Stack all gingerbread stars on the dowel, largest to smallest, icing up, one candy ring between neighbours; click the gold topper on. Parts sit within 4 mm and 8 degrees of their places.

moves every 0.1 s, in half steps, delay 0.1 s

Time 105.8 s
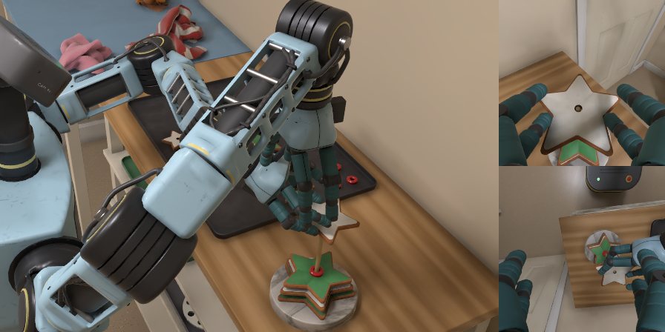C538 R520636417500600500464500593112t519434631i519566631m481566631r481434631e474618368 L534674447584552483480500402071t519544631i519456630m481458631r481533632e460654527

L496518502
L496540502
L497572500500500503500
L497598500
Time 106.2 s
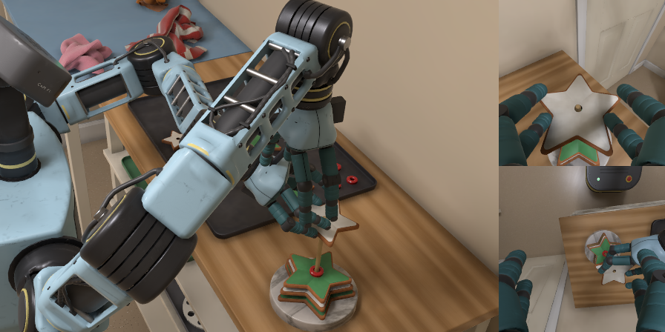C538 R520636417500600500464500593112t519434631i519566631m481566631r481434631e474618368 L534676447584552483480500402071t519544631i519456630m481458631r481533632e460655528

L497616500
L496620502
L496606502
L494584501
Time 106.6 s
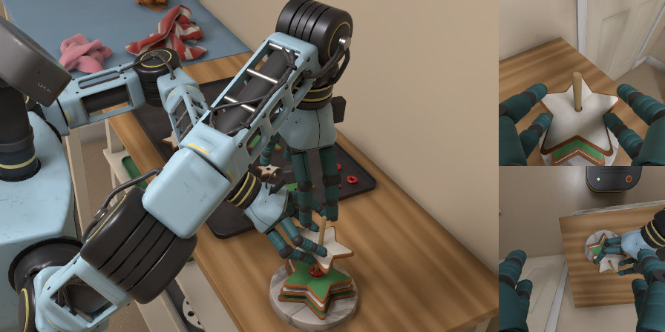C538 R520636417500600500464500593112t519434631i519566631m481566631r481434631e474618368 L534693447583553483480500402071t519544631i519456630m481458631r481533632e462662528

L494552501
hold
hold
hold
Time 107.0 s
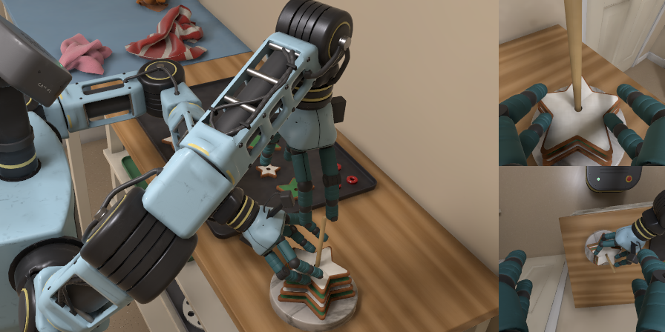C538 R520636417500600500464500593112t519434631i519566631m481566631r481434631e474618368 L534703447583553483480500402071t519544631i519456630m481458631r481533632e462668528

hold
L497500500m500509500r500501500
Lm500503500
Lt500501500i500499501m500499500
